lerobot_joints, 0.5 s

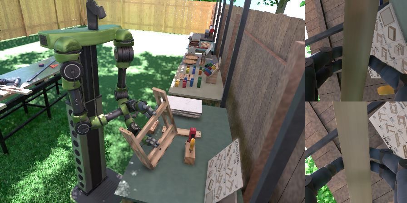R joints -59 -2 111 -116 -77 -73, 491 28 1225, 99 -11 -12, -6 48 -87, 31, tips 0 -24 143, 12 24 146, -12 24 146. L joints -33 -20 92 -67 -39 51, 501 79 956, 97 -22 13, 21 44 -87, 31, tips 0 24 144, 12 -24 146, -12 -24 146. Torso joints 752. Base. Camera 1023 -884 1867, -46 76 -46, 84 55 6
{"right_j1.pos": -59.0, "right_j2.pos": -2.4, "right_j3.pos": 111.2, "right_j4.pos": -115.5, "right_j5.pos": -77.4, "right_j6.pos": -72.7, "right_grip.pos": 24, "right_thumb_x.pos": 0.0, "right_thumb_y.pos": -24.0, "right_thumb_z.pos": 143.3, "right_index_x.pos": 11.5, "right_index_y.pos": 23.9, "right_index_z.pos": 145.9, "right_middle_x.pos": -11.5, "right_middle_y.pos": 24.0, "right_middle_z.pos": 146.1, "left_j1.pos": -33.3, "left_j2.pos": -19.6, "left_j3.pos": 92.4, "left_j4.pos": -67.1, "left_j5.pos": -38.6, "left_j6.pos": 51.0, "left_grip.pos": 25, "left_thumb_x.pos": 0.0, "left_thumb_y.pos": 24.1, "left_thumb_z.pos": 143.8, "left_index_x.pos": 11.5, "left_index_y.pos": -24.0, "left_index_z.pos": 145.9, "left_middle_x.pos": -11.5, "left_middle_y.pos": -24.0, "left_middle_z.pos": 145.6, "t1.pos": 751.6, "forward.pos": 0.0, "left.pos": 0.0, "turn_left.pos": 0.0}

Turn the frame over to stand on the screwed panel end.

{"right_j1.pos": -61.6, "right_j2.pos": 2.0, "right_j3.pos": 100.2, "right_j4.pos": -120.0, "right_j5.pos": -71.8, "right_j6.pos": -85.2, "right_grip.pos": 13, "right_thumb_x.pos": 0.0, "right_thumb_y.pos": 15.1, "right_thumb_z.pos": 123.2, "right_index_x.pos": 11.5, "right_index_y.pos": -10.4, "right_index_z.pos": 129.9, "right_middle_x.pos": -11.5, "right_middle_y.pos": -10.9, "right_middle_z.pos": 130.2, "left_j1.pos": -41.1, "left_j2.pos": -16.2, "left_j3.pos": 84.7, "left_j4.pos": -64.9, "left_j5.pos": -33.0, "left_j6.pos": 73.4, "left_grip.pos": 13, "left_thumb_x.pos": 0.0, "left_thumb_y.pos": -14.6, "left_thumb_z.pos": 123.4, "left_index_x.pos": 11.5, "left_index_y.pos": 11.2, "left_index_z.pos": 128.5, "left_middle_x.pos": -11.5, "left_middle_y.pos": 9.4, "left_middle_z.pos": 130.7, "t1.pos": 752.0, "forward.pos": -0.1, "left.pos": 0.0, "turn_left.pos": 0.0}
